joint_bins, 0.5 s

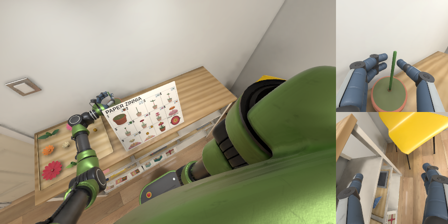R joints 97 -18 93 78 -70 33, 201 -598 800, 37 -68 -63, -92 -20 -33, 126, tips 0 -75 146, 12 74 147, -12 74 147. L joints 2 23 66 87 -80 2, 736 47 1018, 78 -62 -7, -62 -79 1, 20, tips 0 19 146, 12 -18 147, -12 -18 147. Torso joints 668. Base. Camera 93 -34 1659, 46 -26 -85, -48 -88 0

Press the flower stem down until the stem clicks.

128 128 128 128 128 128 255 128 128 128 128 128 128 128 128 128 122 120 164 123 132 157 40 128 128 128 128 128 128 128 128 128 128 128 128 128
